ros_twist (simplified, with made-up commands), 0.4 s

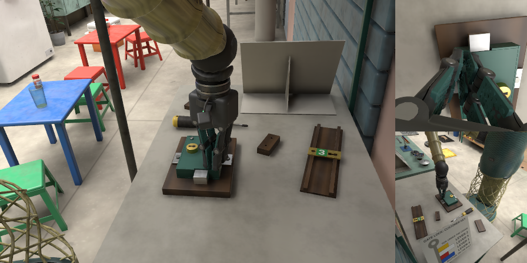R 700 -121 861, -2 0 -100, -80 60 1, 8. Camera 638 -699 1276, 4 85 -52, 99 -10 -8

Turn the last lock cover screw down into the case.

twist: {linear: {x: 0.009, y: -0.018, z: 0.000}, angular: {x: -0.01, y: 0.01, z: -2.02}}
gripper: {position: 0.000}
